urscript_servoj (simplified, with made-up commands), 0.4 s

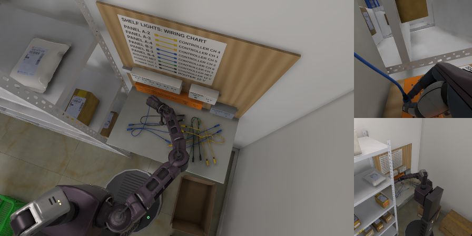R joints 77 31 -99 65 -16 24 57, 650 -30 950, 58 31 -75, -2 93 37, 1, tips 12 30 105, 13 49 106, 6 37 55, -8 36 48, -18 34 44. Torso joints 698. Base. Camera 250 -314 1977, 31 10 -94, 31 -95 1
servoj([1.3427, 0.5410, -1.7253, 1.1348, -0.2828, 0.4172, 1.0020])
rq_move(252)
set_thumb([0.012, 0.030, 0.105])
set_index([0.013, 0.049, 0.106])
set_middle([0.006, 0.037, 0.055])
set_ring([-0.008, 0.036, 0.048])
set_little([-0.018, 0.034, 0.044])
set_torso([0.698])
set_base([0.000, 0.000, 0.0000])

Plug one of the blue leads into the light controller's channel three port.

servoj([1.5417, 0.4104, -2.1322, 1.3664, -0.3134, 0.0336, 1.2332])
rq_move(255)
set_thumb([0.012, 0.043, 0.100])
set_index([0.015, 0.036, 0.101])
set_middle([0.006, 0.037, 0.054])
set_ring([-0.008, 0.036, 0.047])
set_little([-0.018, 0.035, 0.043])
set_base([0.000, 0.000, 0.0002])
